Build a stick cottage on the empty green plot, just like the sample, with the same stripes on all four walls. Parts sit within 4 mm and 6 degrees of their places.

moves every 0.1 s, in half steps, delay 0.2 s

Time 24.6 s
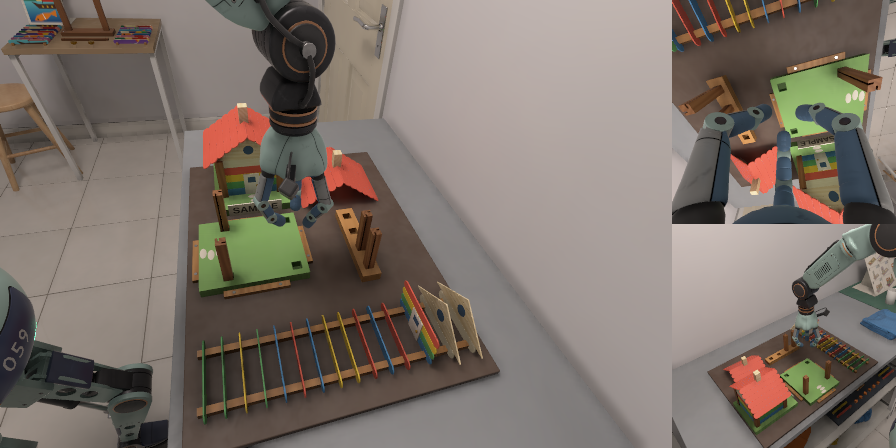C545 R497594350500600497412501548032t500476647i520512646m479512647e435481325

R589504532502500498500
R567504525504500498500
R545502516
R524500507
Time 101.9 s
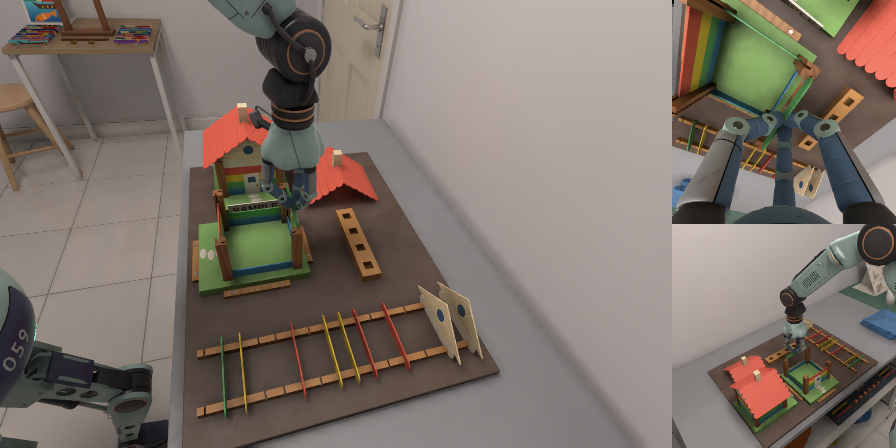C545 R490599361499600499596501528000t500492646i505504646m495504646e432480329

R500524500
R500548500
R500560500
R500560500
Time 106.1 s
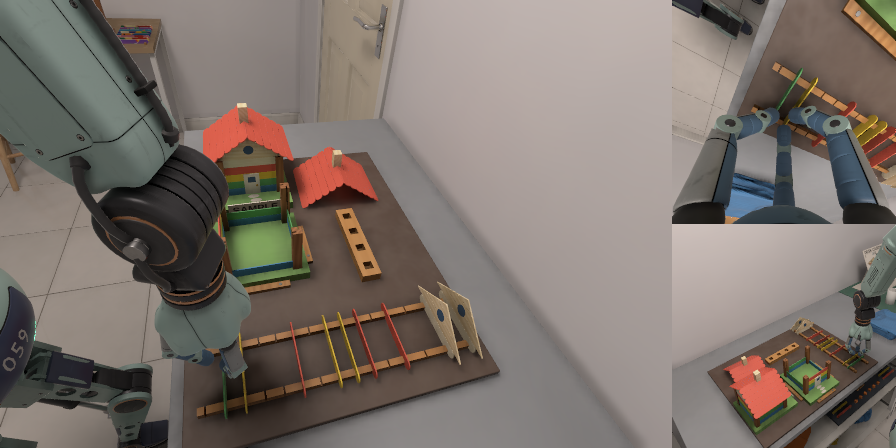C545 R471612298499600500596501527013t500485646i513507646m488507646e428471302

R498538500
R500522500500500498500
hold
hold
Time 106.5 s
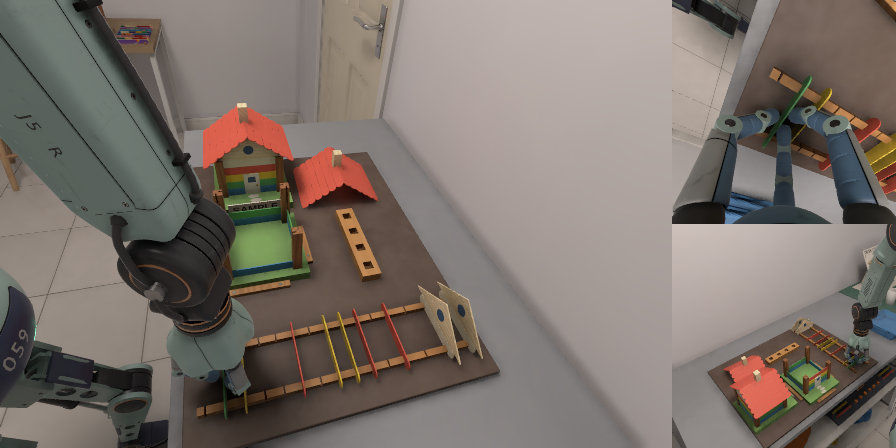C545 R471623298500600500596501528013t500485646i513507646m488507646e438479302

hold
Rt500504500i496498500m503498500
hold
Rt500504500i496498500
Rt500504500i496498500m504498500
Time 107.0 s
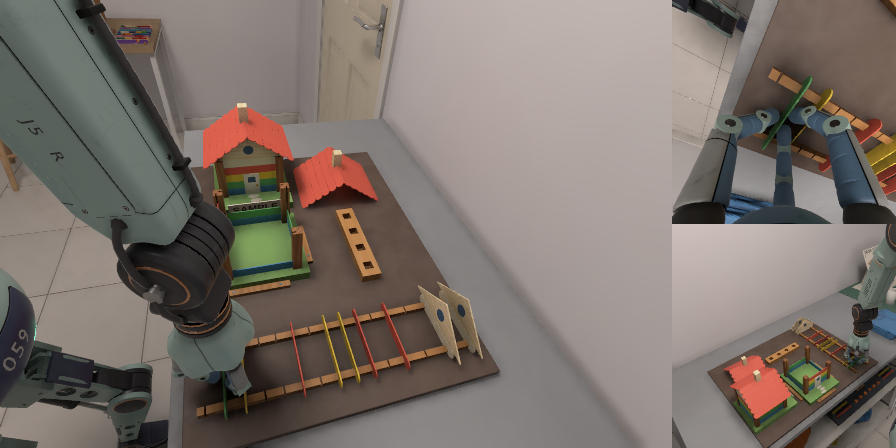C545 R472623298500600500596500527010t500487646i512507647m489506646e438479302

Rt500504500i496497500
Rt500499500i496497500m502499500
Rt500501500m500499500
Rt500511495i488493492m511493493
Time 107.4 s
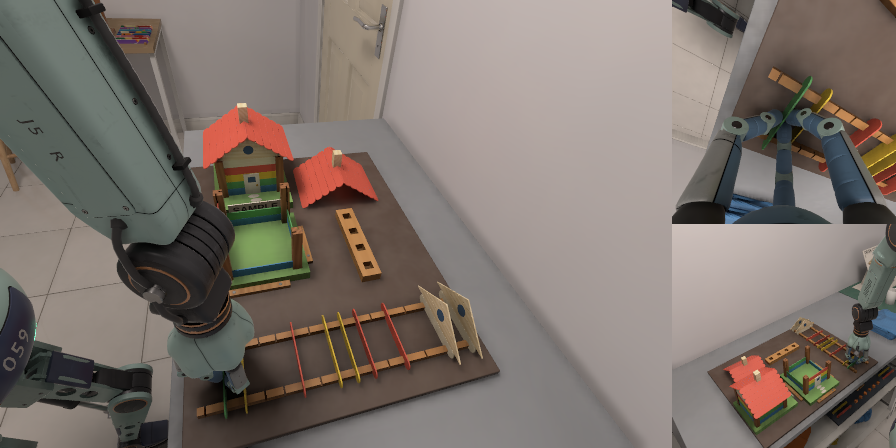C545 R472623298500600500596500527004t500490647i508505647m492505647e438479302

Rt500520488i478487481m522487483
Rt500526483i471483473m529483474
R500490500i473483475m528484476
R500470500
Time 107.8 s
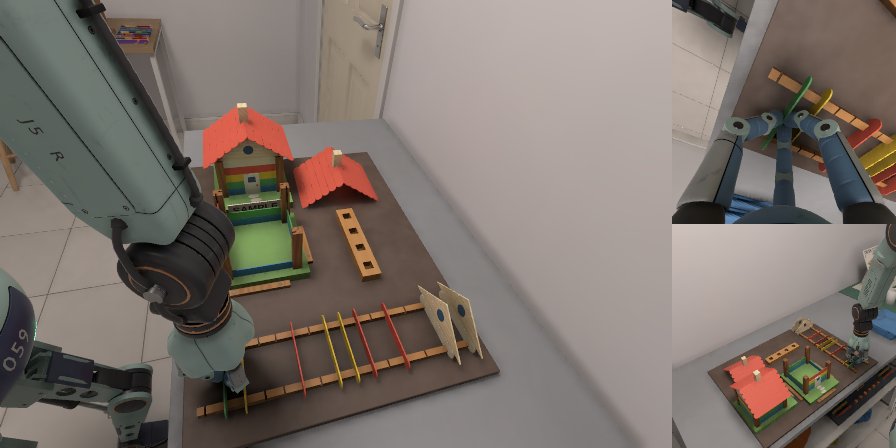C545 R471623298500600500596500527000t500491646i505504646m494504646e438479302

R500442500t500523484
R498416500
R500404506500496500500
R503408514500486500500
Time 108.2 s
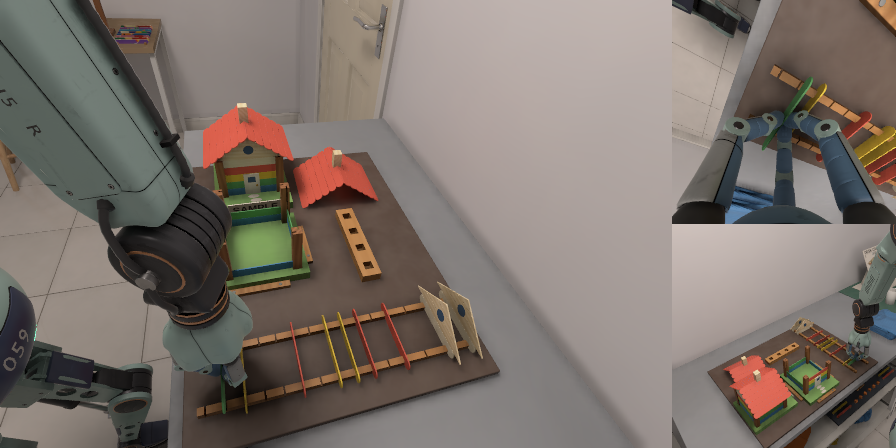C545 R472616298500600500596500527000t500492646i504504645m494504645e433475302

R505426524500476502500t500523485
R507450532500468502500
R506470536500464502500
R506482536500464500500
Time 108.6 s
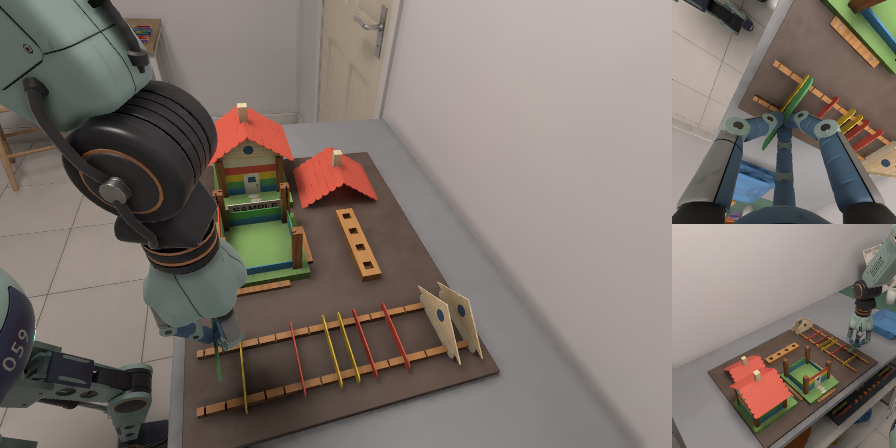C545 R472597301500600499593500536000t500492646i504504645m494504645e418465304

R506488536500462500500
R506492538500462500500
R506496536500462500500
R506498536500462500500
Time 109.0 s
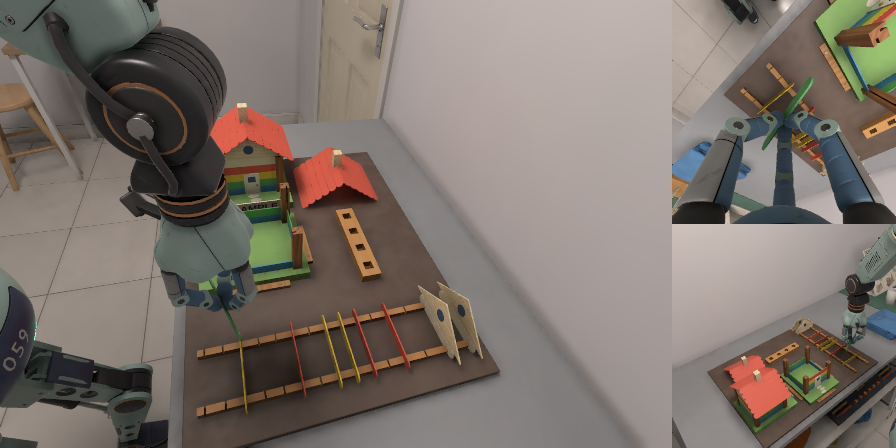C545 R473592308500600499579500561000t500492646i504504645m494504645e415464306

R504500538500462500500
R504502536500464502500
R506502536500464500500
R506500536502462500500
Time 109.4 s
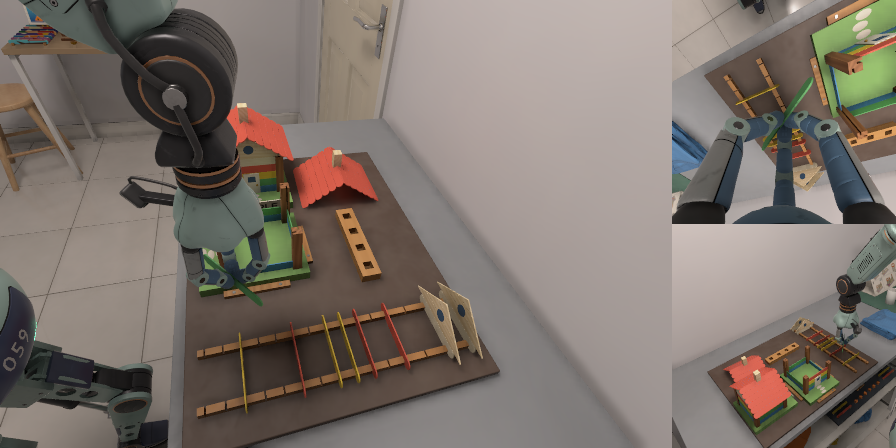C545 R475591318500600499556501583000t500492646i504504645m494504645e416465310

R506500536502462500500
R504502536500464500500
R504502538500462500500
R506500538500462500500
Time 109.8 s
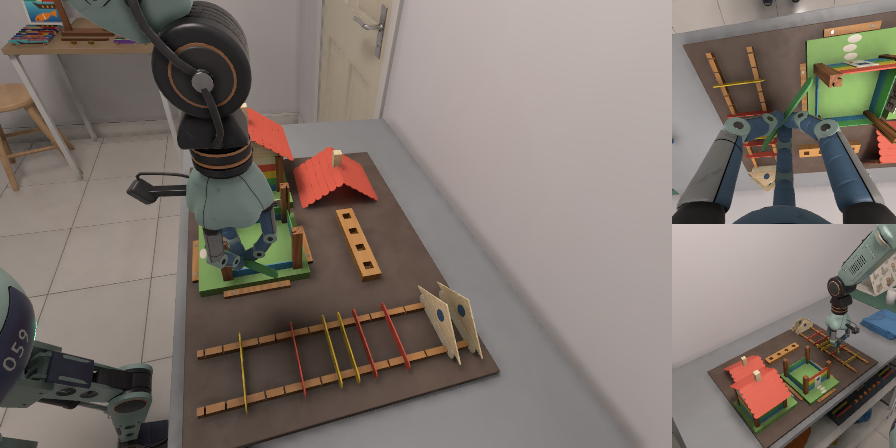C545 R476592326500600499530501595000t500492646i504504645m494504645e418466312

R506500536500464500500
R506500534500464500500
R504502536500462500500
R504504536500462500500
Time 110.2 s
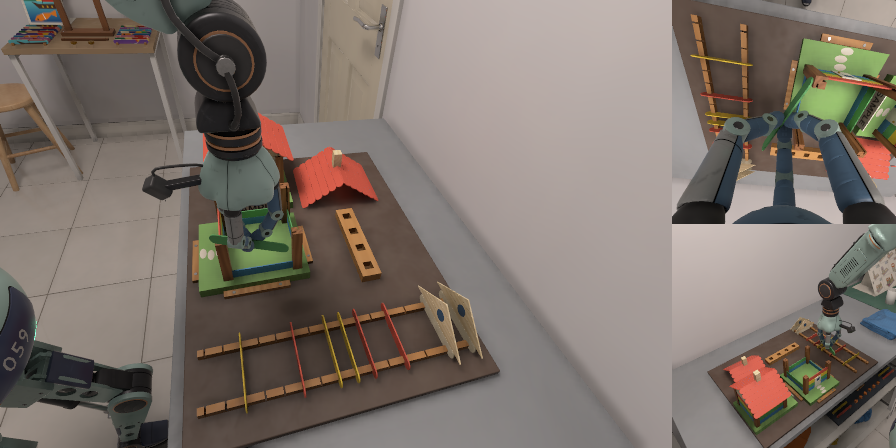C545 R477592333500600499506501600000t500492646i504504645m494504645e419467315

R505510532500468500500
R503522522500478500500
R503524512500486500500
R502514506
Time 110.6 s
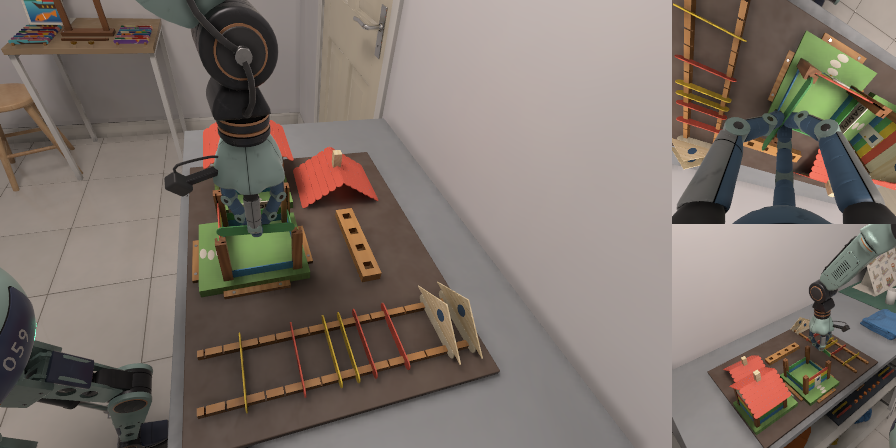C545 R478593340500600498479502598000t500492646i504504645m494504645e421468318

hold
hold
hold
R500502498
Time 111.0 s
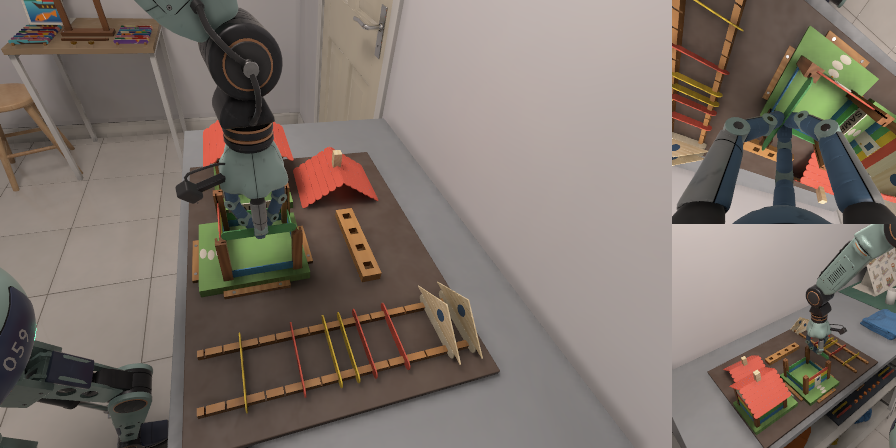C545 R478596342500600498473502596000t500492646i504504645m494504645e423470320

R500504498
R500506500500498500500
R500508502
R500510502
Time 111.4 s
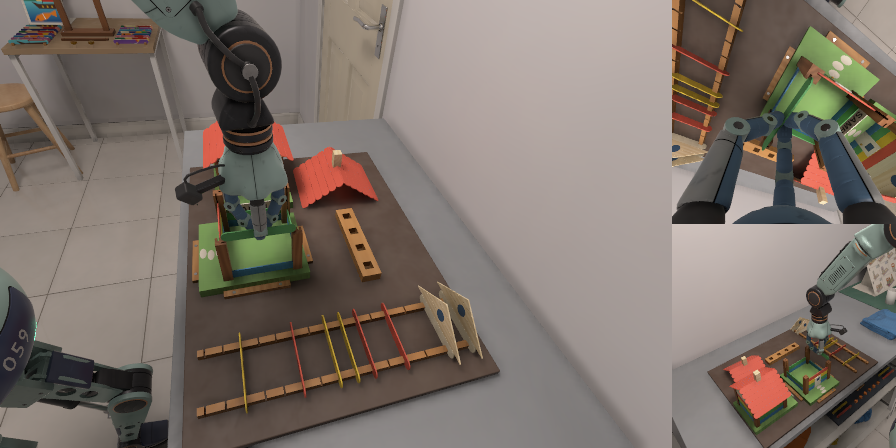C545 R478597342500600499472502596000t500492646i504504645m494504645e423470320

R500508500
R500504500
hold
hold
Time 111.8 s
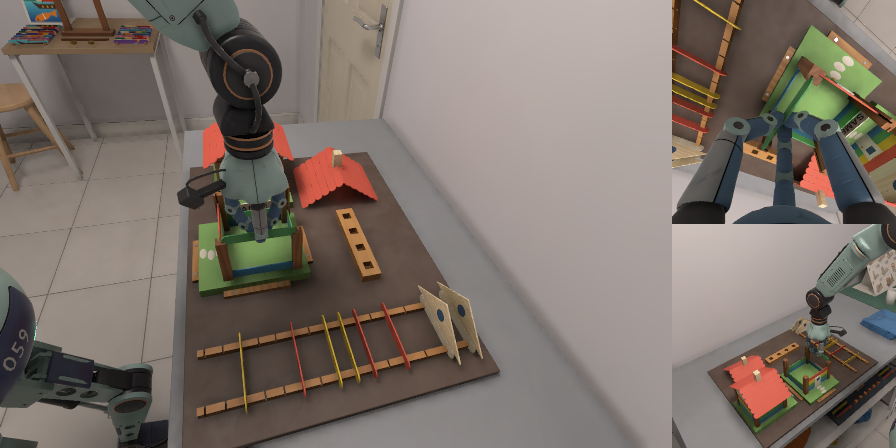C545 R478598342500600498472502596000t500492646i504504645m494504645e424471320

R500524500
R500548500
R500562500
R500562500
R498550500
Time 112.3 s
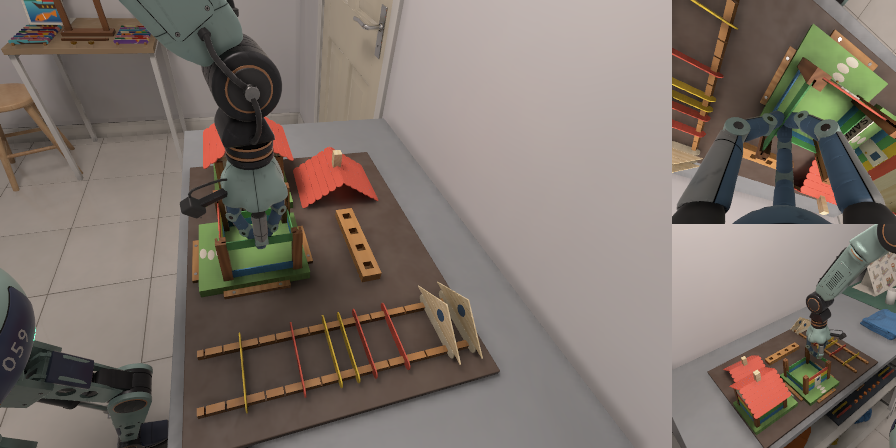C545 R478604342500600498472502596000t500492646i504504645m494504645e427473321

R498534500
R500516500
hold
hold
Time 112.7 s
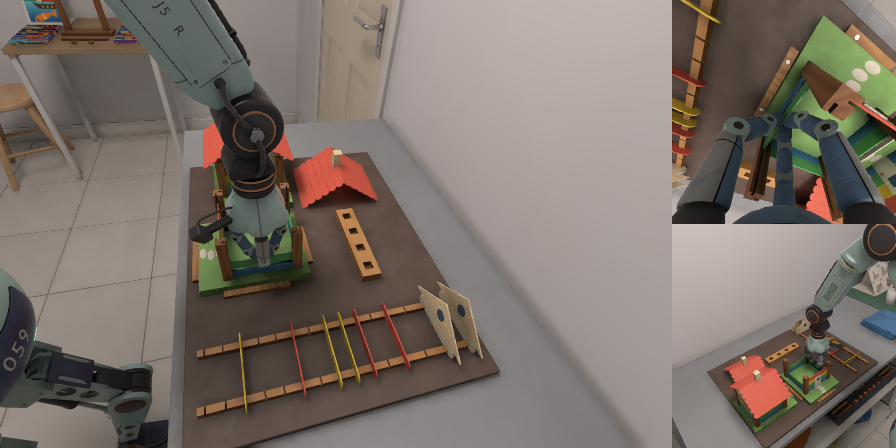C545 R478614342500600498472501596000t500492646i504504645m494504645e434479324

hold
Rt500512493i485491489m515491490
Rt500500499i499500500m501500500
Rt500498500i502501500m498501500
Rt500497500i503502500m497502500
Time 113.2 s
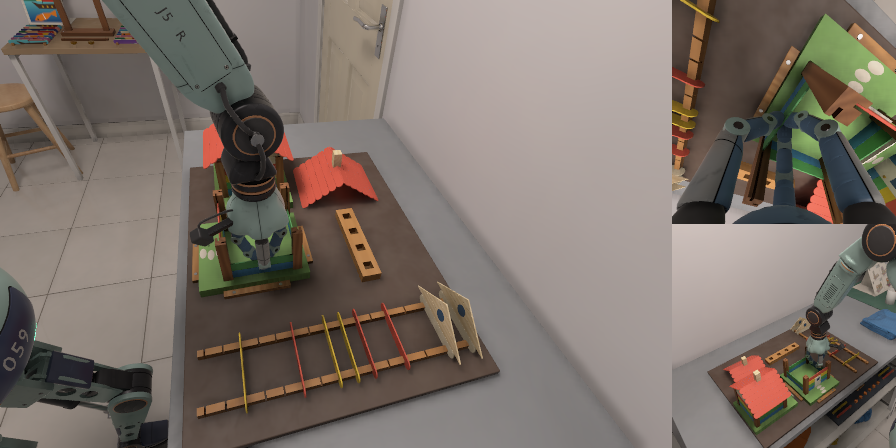C545 R478615342500600499472501596000t500492646i504504645m494504645e434479324

Rt500497499i503502499m497501499
Rt500498500
Ri503501500
Rt500499501i504501501m498501501
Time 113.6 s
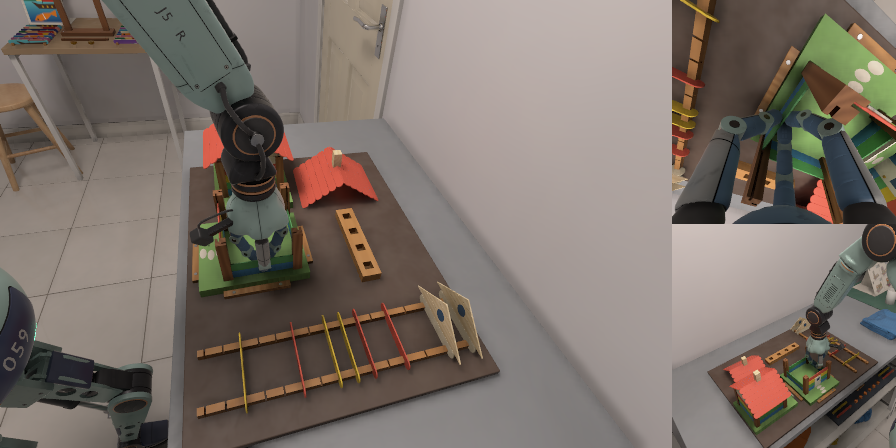C545 R478615342500600499472501596005t500488646i507506646m491506645e434479324

Rt500499500m498501501
Rt500499500m497501501
Rt500499500i502500501m498501501
hold
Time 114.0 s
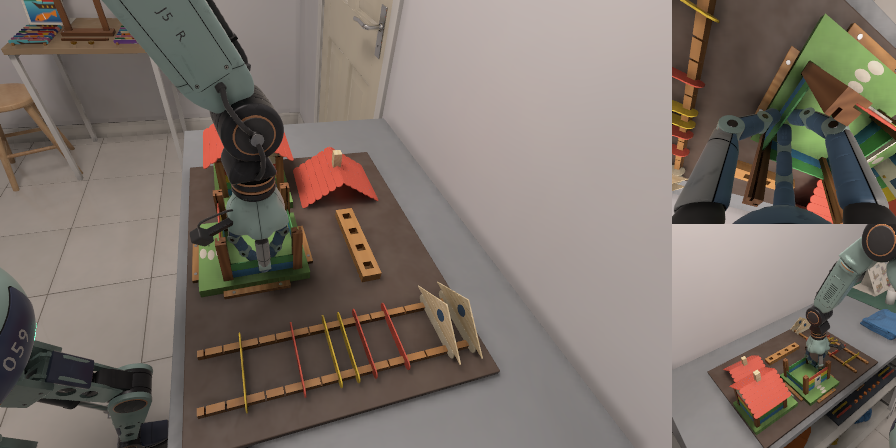C545 R478615342500600499472501596010t500486646i511507646m489507646e434479324

hold
R500472500
R500440498
R498408496500502500500
R499396488500512500500
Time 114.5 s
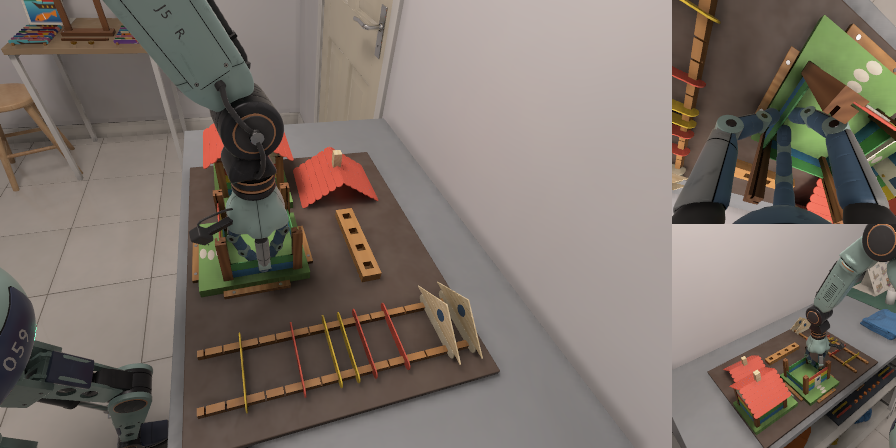C545 R478611342500600499472501596013t500486646i513507647m487508646e430476322

R500424458500546500500
R501466426500578500500
R502490410502596500500
R500502406502600500500
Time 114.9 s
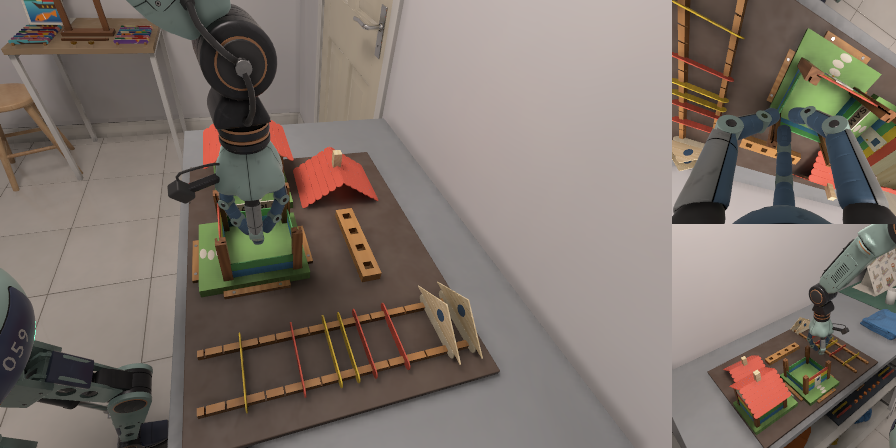C545 R478594338501600499487501599013t500486646i513507647m487508646e421468317

R498508404500600500500
R500514408500598500500
R500528410500596500500
R500548414500592502500
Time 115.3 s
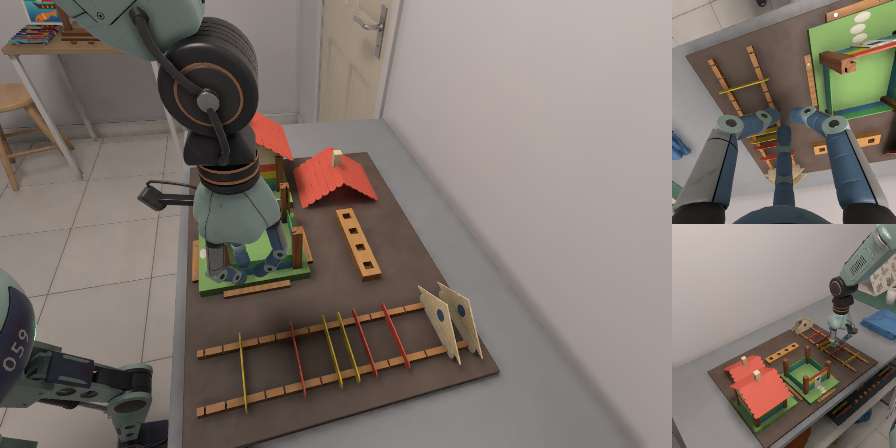C545 R478594318501600500558500582013t500486646i513507647m487508646e420466310

R499576442500562502500
R499594472498532500500
R500586490
R500568498498502498500
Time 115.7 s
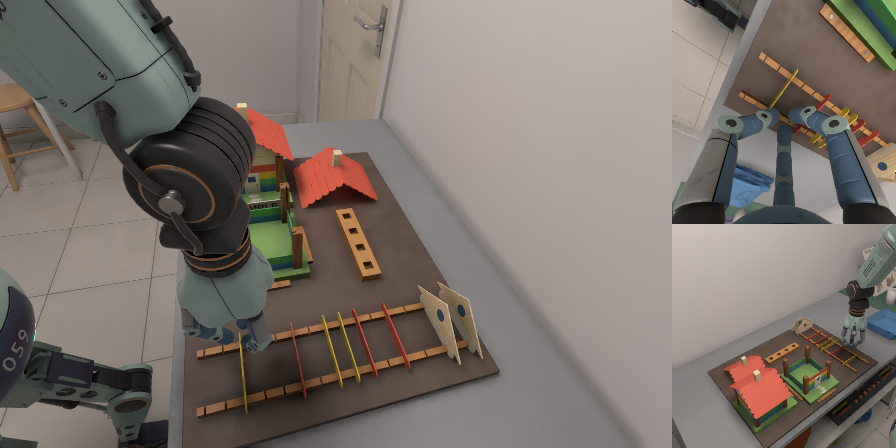C545 R478604301499600500595500532013t500486646i513507647m487508646e427471303

R498550502
R498538502
R500522500
hold
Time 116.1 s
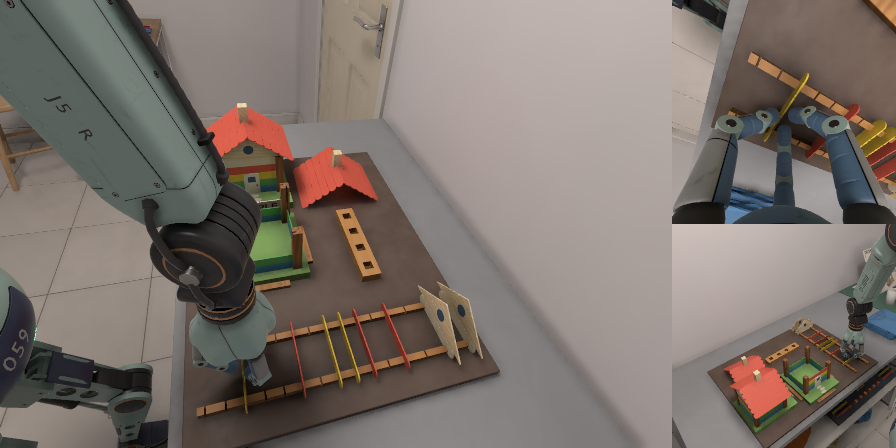C545 R478620300500600499596500527013t500486646i513507647m487508646e438479303

hold
hold
Rt500504500i495497500m504497500
hold
Rt500504500i495497499m504497500
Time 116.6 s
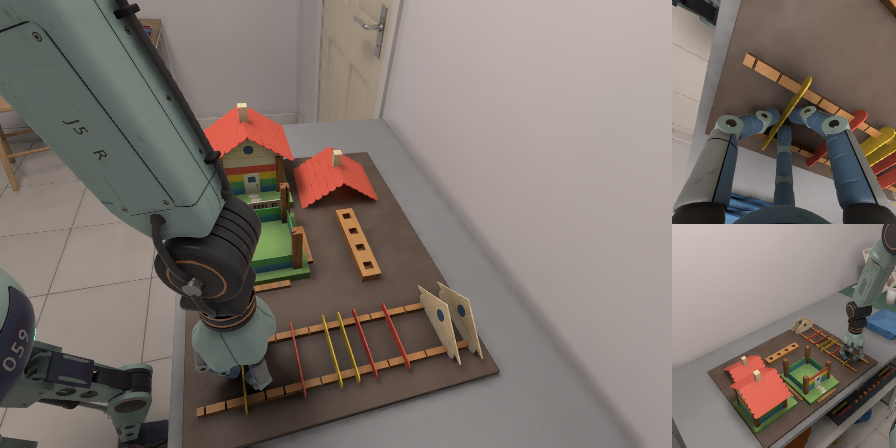C545 R478623300500600499596500527013t500486646i513507647m487508646e440481303

Rt500505500i494497499m504497500
Rt500499500i499500500m505497500
Rt500499500m505497500
Rt500506497i493495496m507496496
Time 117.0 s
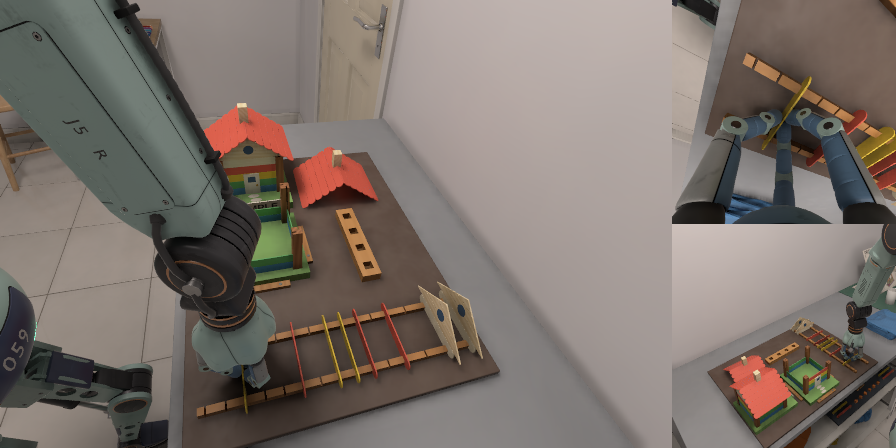C545 R478623300500600499596500527003t500490647i507505647m491505647e440481303

Rt500517492i481489487m517490487
Rt500525485i472483476m526484475
Rt500525484i471483474m528483474
R500488500
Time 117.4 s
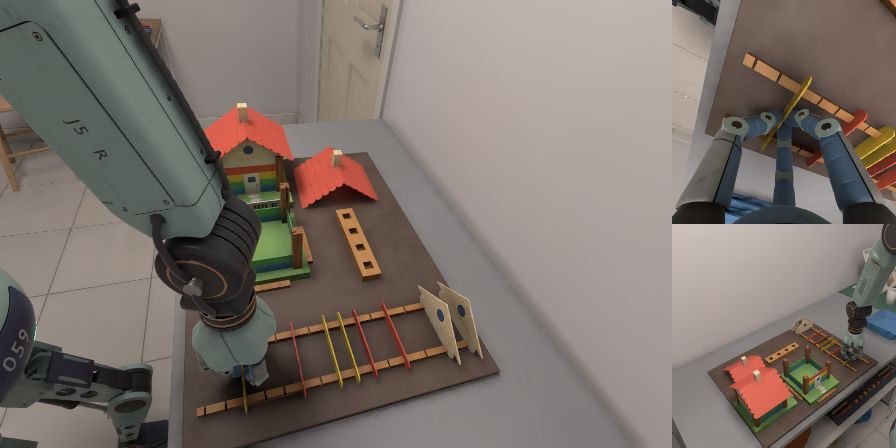C545 R478623300500600499596500527000t500490646i506504646m494504647e440481303

R500470500
R500444500
R500416500
R500402508500496500500
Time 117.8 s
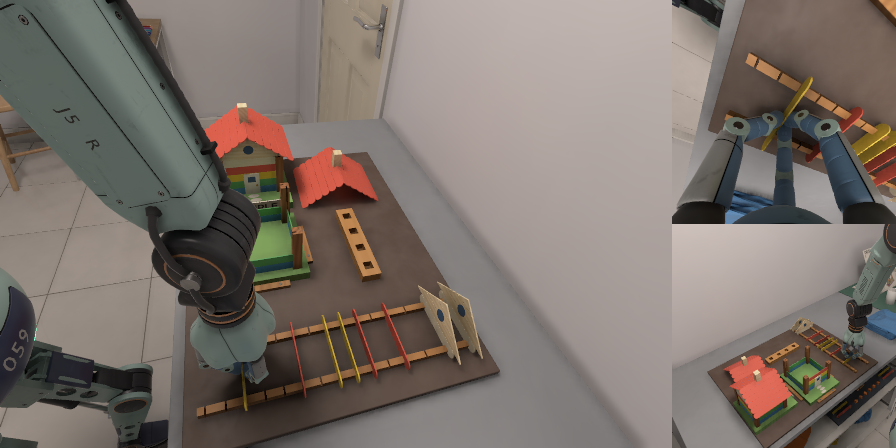C545 R478620300500600499596500527000t500492646i505504646m495504646e438479303

R497400520500488502500
R496418536500478502500
R496446550500468500500
R493470560500462500500
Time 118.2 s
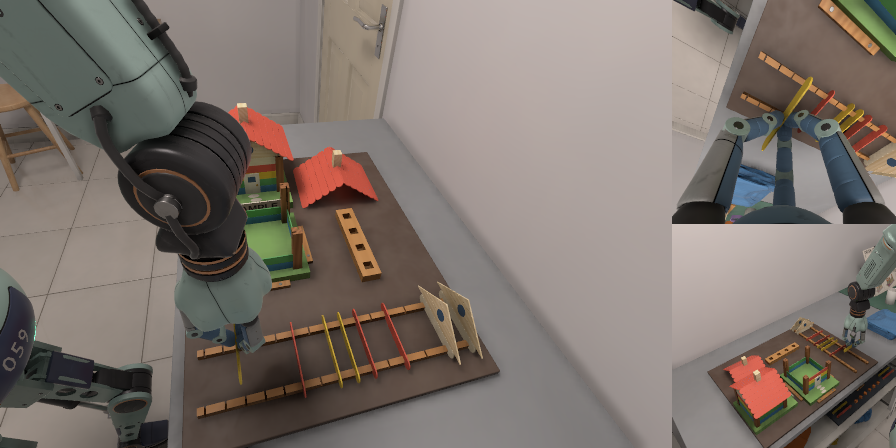C545 R477597303500600499594500533000t500492646i505504646m495504646e421466305

R493486562500462502500
R495494562500462502500
R495498562500462500500
R493500562502462500500
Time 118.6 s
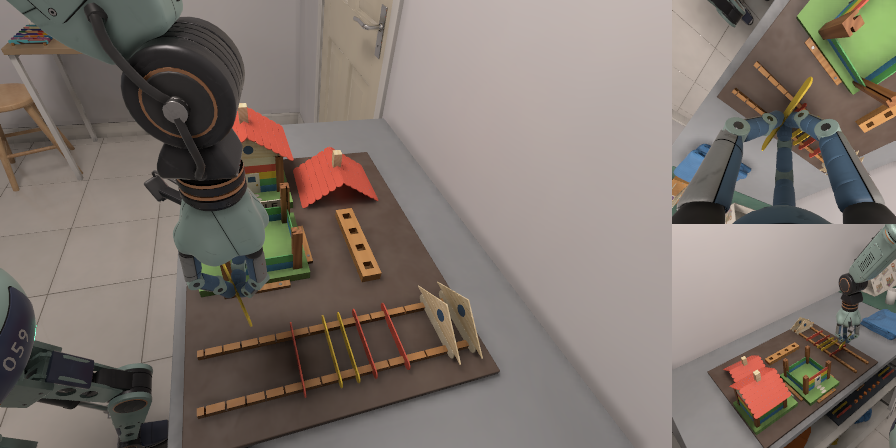C545 R476591314500600499584500555000t500492646i505504646m495504646e417465308

R491502560502462502500
R493502560500462502500
R493502562500464500500
R493502562502462500500
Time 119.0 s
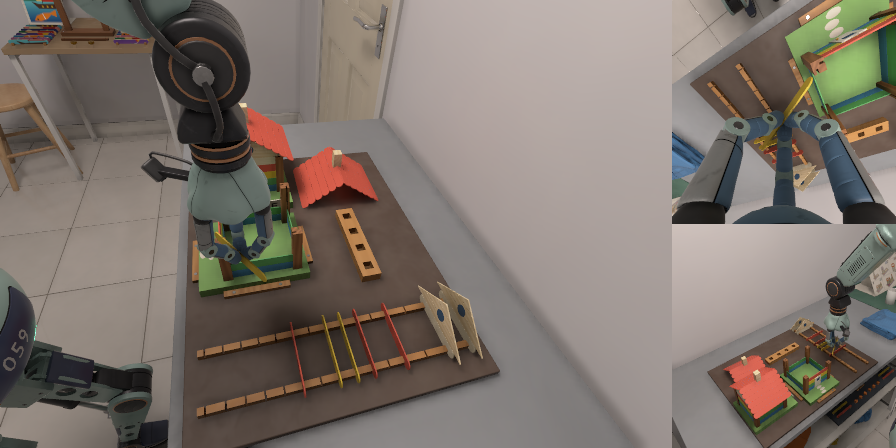C545 R475591327500600499564501577000t500492646i505504646m495504646e417465312

R493502562502462500500
R493500562500462500500
R493500562500462500500
R493500560500462500500
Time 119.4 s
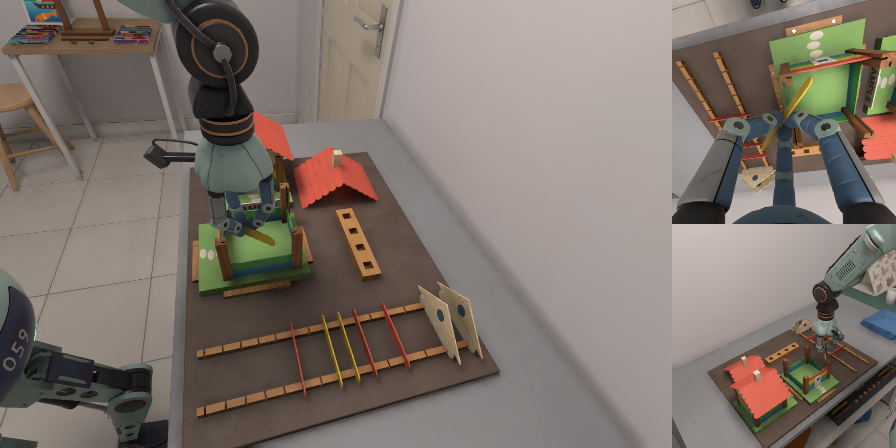C545 R473592340500600499540501592000t500492646i505504646m495504646e417466317

R493502562500462500500
R493502562502462500500
R493500562502462502500
R493500560500462502500
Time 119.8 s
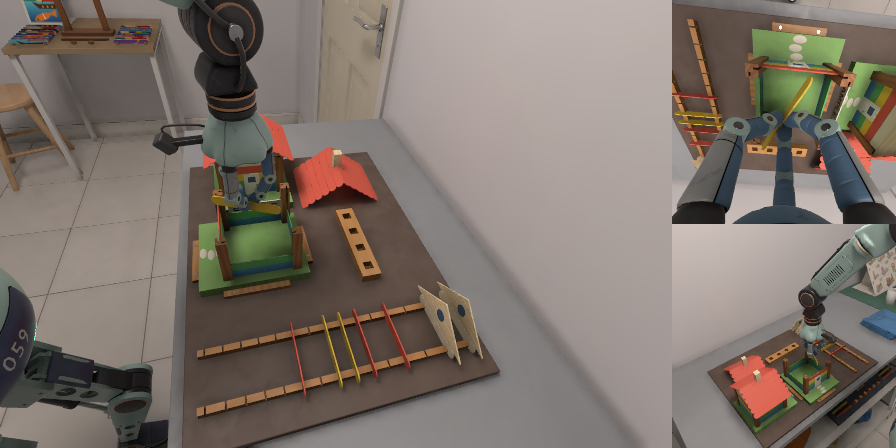C545 R472592354501600498512502599000t500492646i505504646m495504646e418468323

R493502560500462500500
R494512550500468500500
R496524534502480500500
R499524518502490500500
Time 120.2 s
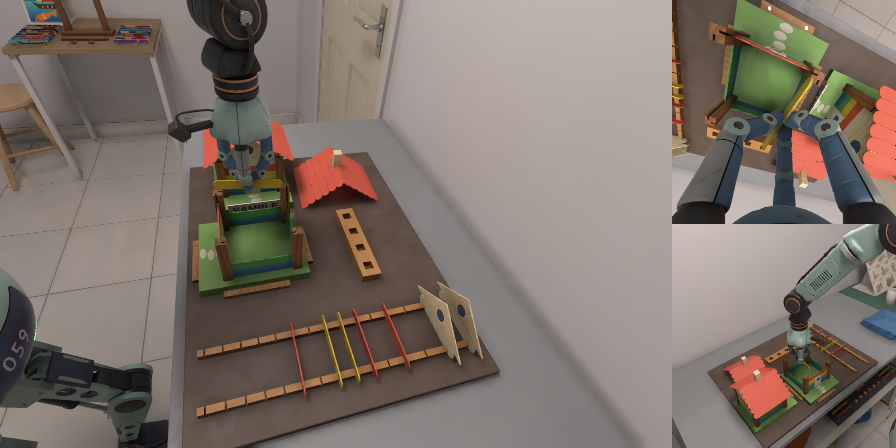C545 R470592367500600498483502599000t500492646i505504646m495504646e419471329

R500512508
hold
hold
hold
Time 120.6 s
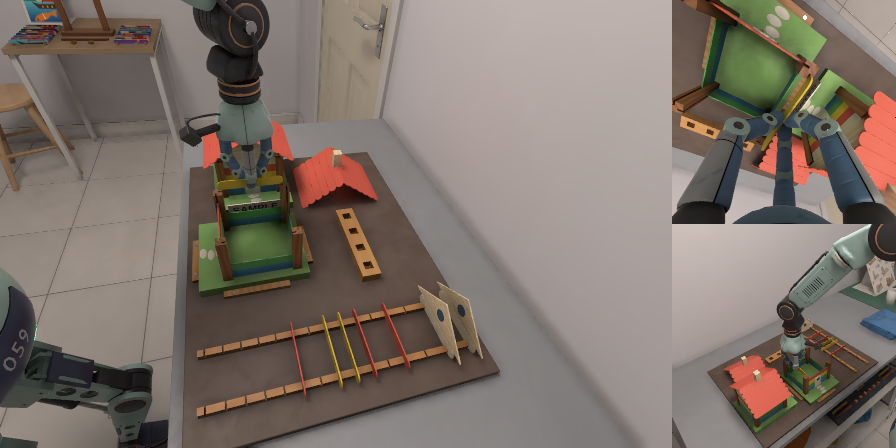C545 R470596372500600499473501596000t500492646i505504646m495504646e421473332

R500504498500498500500
R500508500
R500508500
R500506502
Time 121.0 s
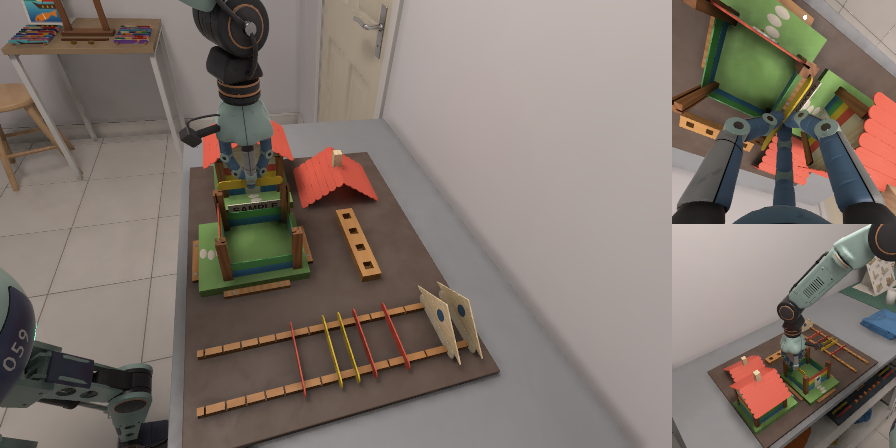C545 R470597372500600499472501596000t500492646i505504646m495504646e422474333

R500508502
R500508500
R500506500
hold
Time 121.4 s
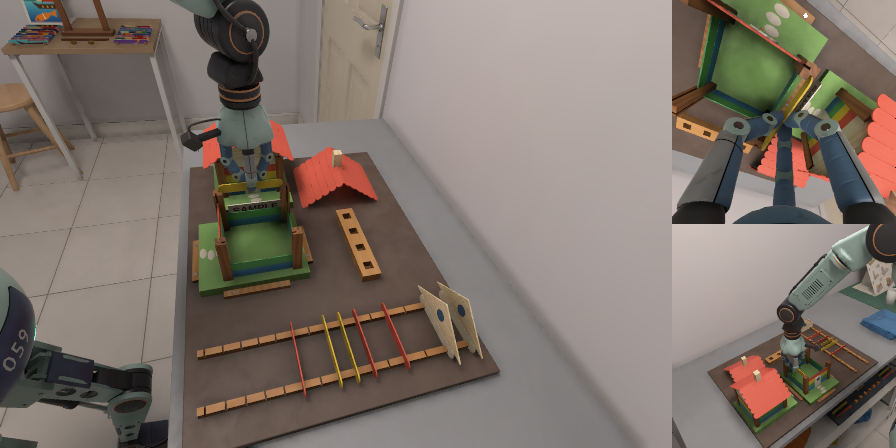C545 R470598373500600499472501596000t500492646i505504646m495504646e422474333

hold
hold
R500516500
R500536500
R500546500
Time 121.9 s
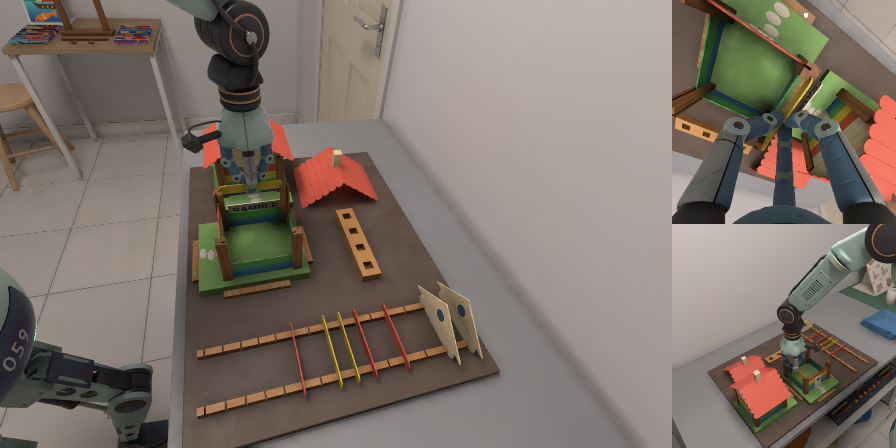C545 R470599373500600499472501596000t500492646i505504646m495504646e423474333

R500544500
R500534500
R500522500
R500512500
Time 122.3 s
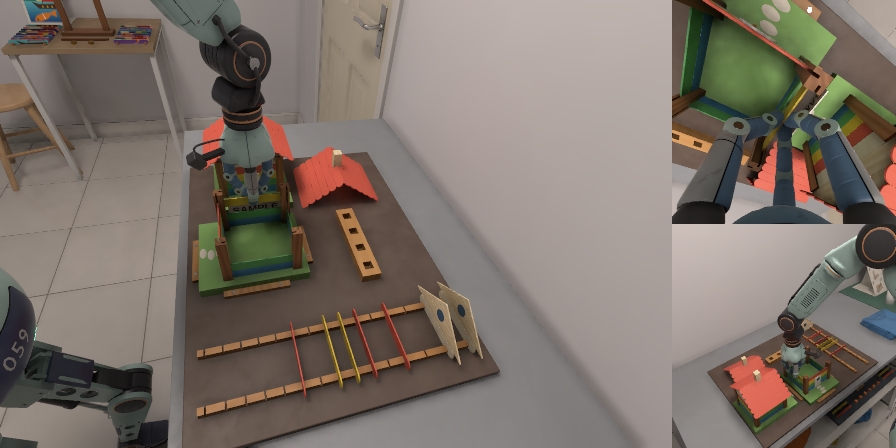C545 R470608372500600499472501596000t500492646i505504646m495504646e427479336

hold
hold
Rt500518489i478486483m522487483
Rt500506497i492495495m508495495
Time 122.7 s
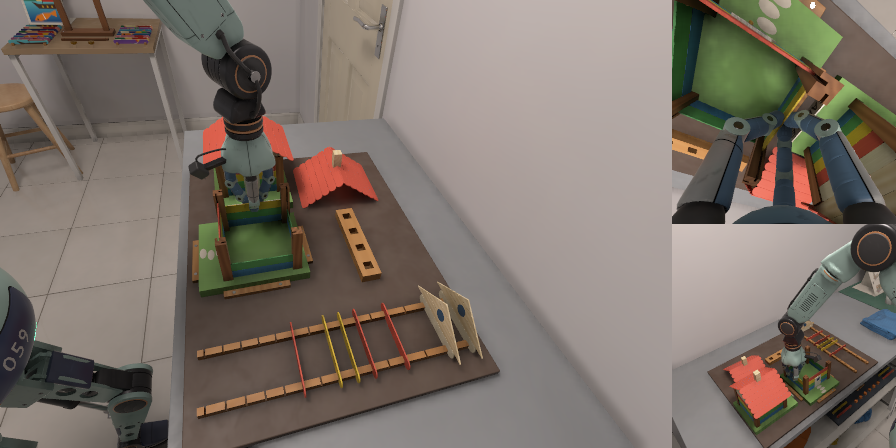C545 R470611372500600499472501596000t500492646i505504646m495504646e428480337

Rt500499500i501500500m499500500
Rt500497500i503501500m497501500
Rt500496500i504502500m496502500
Rt500495500i505502500m495503500
Rt500495500i505502500m495502500
Rt500498500
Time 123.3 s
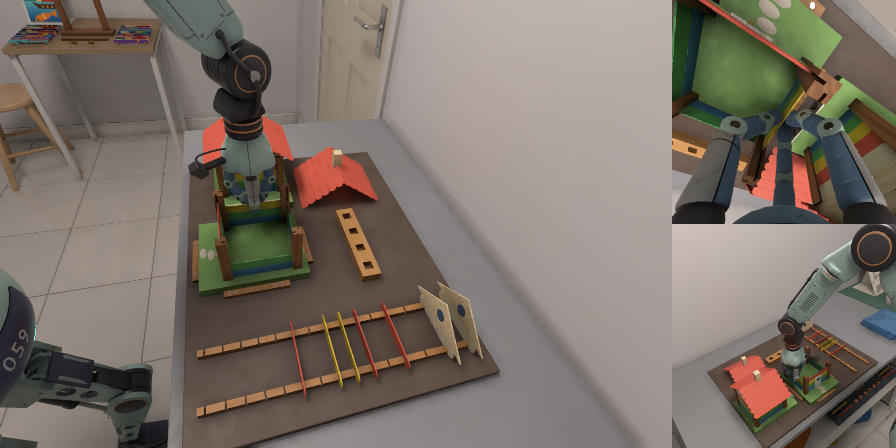C545 R470611372500600499472501596004t500488646i508505646m492505646e428480337

hold
Rt500501500
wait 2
R500470500
R502436496500502500500
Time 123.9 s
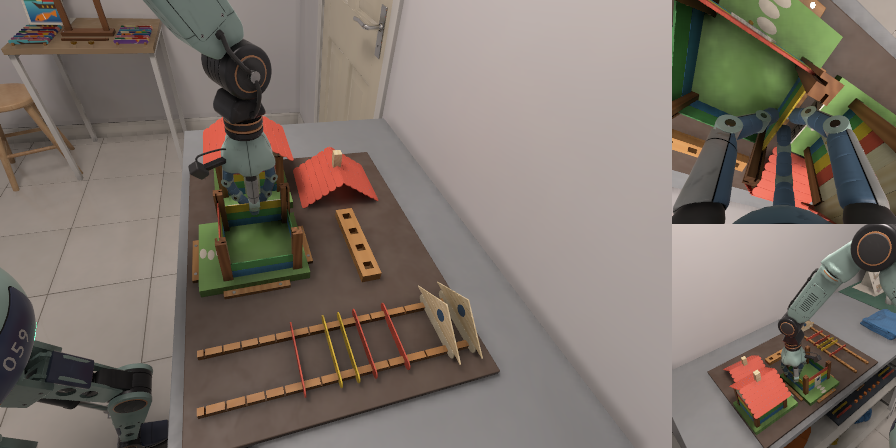C545 R470611372500600499472501596013t500485646i513507646m487507646e428480337

R511416480500512500500
R528416461500528500500
R551448434500548500500
R568486409500566500500
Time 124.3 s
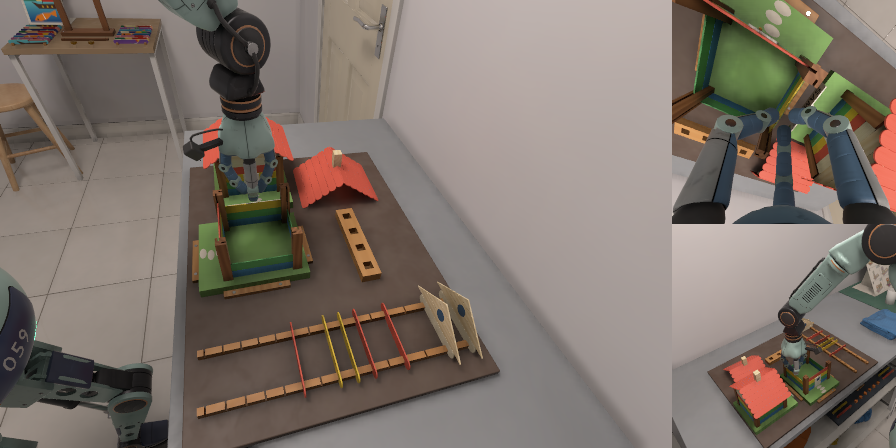C545 R471599371500600499476501597013t500485646i513507646m487507646e423474333

R575504397500574500500
R575506397500574500500
R575504397500574500500
R575504397498574500500
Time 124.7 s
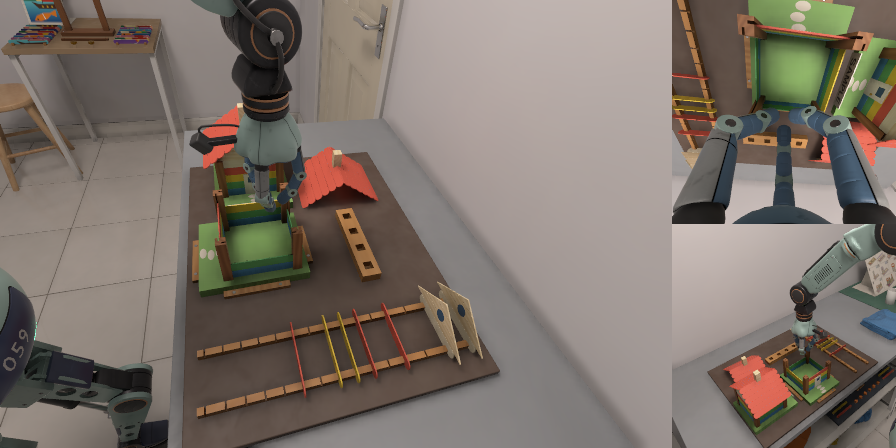C545 R486593350500600499528501596013t500485646i513507646m487507646e427473322

R575506397498574498500
R575508399500574498500
R575520401500572498500
R566540409498566500500
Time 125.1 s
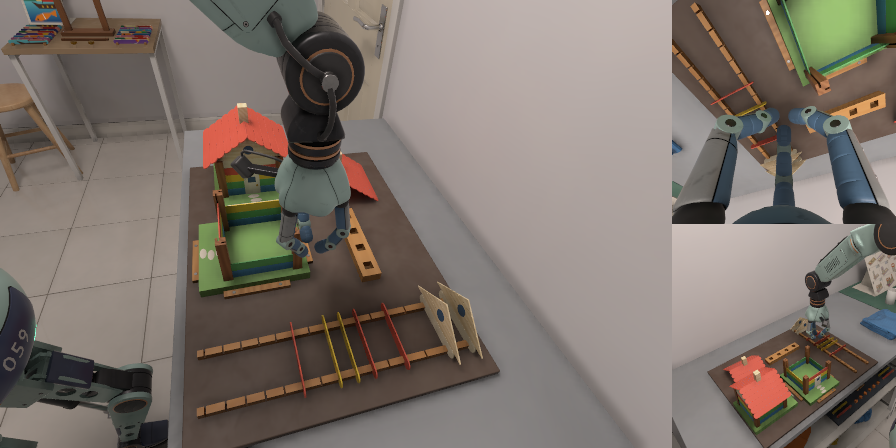C545 R500594330499600499570501571013t500485646i513507646m487507646e434477315

R547572436498546500500
R526598465498526498500
R509594488
R500576498
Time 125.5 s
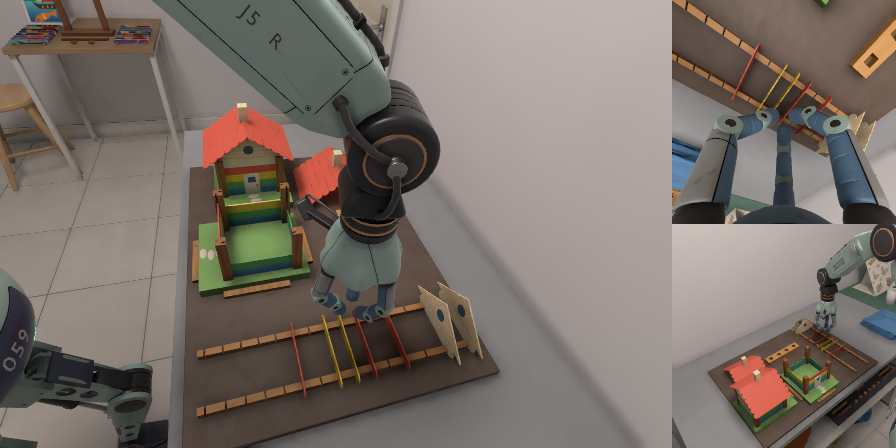C545 R514603311499600500595501531013t500485646i513507646m487507646e446487308

R498556502500500498500
R500542502
R500522502
hold
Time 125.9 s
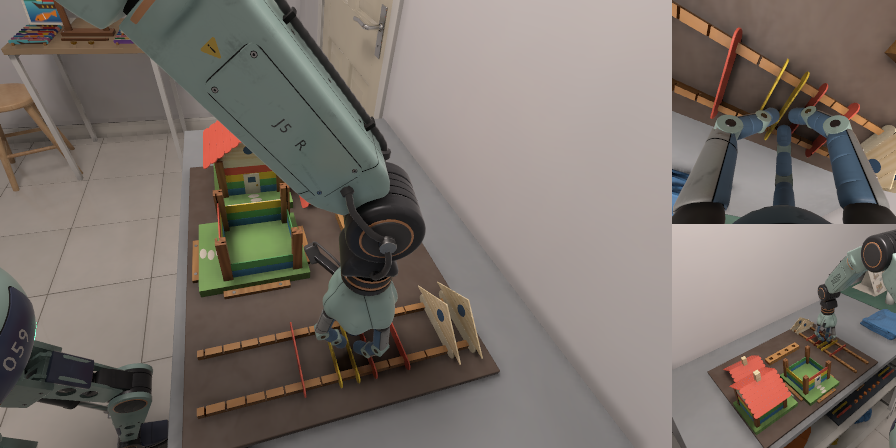C545 R515620310500600499596501527013t500485646i513507646m487507646e453497308

hold
hold
Rt500505500i497498500m504498500
hold
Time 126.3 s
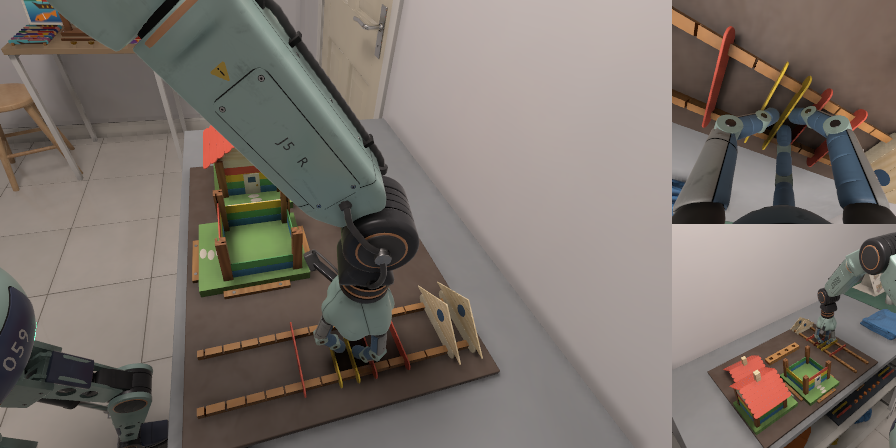C545 R515623310500600499596500527013t500485646i513507646m487507646e454498308

Rt500505500i497498500m504498500
Rt500505500i496498500m504497500
Rt500499500m504497500
Rt500499500i496498500m500499500
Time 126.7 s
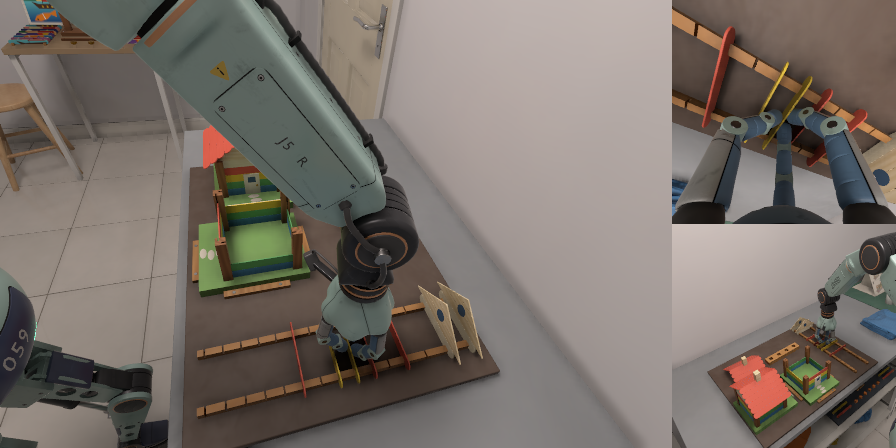C545 R515623310500600499596500527007t500489647i510506646m490506647e454498308

Ri496497500m499500499
Ri496497500
Rt500507497i494496496m508495496
Rt500516491i483490487m520488487
